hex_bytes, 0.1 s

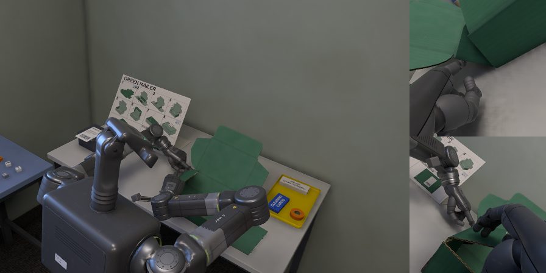R -35 926 1105, 9 80 59, 13 -60 79, 63, tips 15 7 124, 24 85 125, 6 86 125, -9 40 66, -22 39 60. L -10 1020 1335, 23 97 -10, -88 25 40, 0, tips 31 -83 87, 26 -142 99, 5 -33 71, -9 -29 68, -17 -28 75. Base. Camera 1016, 5 52 85, 99 -10 0

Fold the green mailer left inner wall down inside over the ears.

7C68028058347EA8135EE8008008008008008008008008008008008008008008008467FC7D17FE82187BFFF8008008008037F27F08007F77F38047F87F37F88037F0800800800
